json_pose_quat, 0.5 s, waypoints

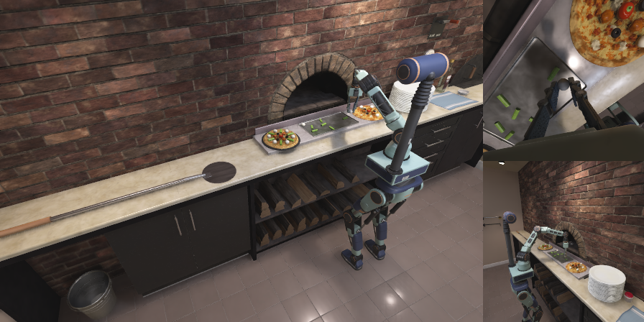R 547 -82 89, 0 0 -100, -49 -87 0, 26. Base. Camera -863 1353 1030, 75 -28 -60, -38 -92 -5
{"arm": {"position": [0.547, -0.082, 0.089], "rotation": [0.001, 0.967, -0.255, -0.001], "gripper": 0.026}, "base": [0.000, 0.000, 0.000]}

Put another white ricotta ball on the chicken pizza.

{"arm": {"position": [0.521, -0.198, 0.072], "rotation": [0.003, 0.967, -0.255, -0.001], "gripper": 0.025}}
